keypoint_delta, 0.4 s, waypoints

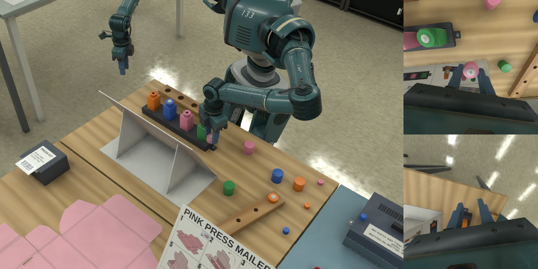R -275 1053 1446, 1 100 -1, 19 1 98, 33. L 78 1057 1069, 0 100 -1, 53 -1 -85, 34. Base. Camera 2050, 3 70 71, 100 -4 0

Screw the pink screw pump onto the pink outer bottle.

R500500500 L452493589489500538510499463 B500500500
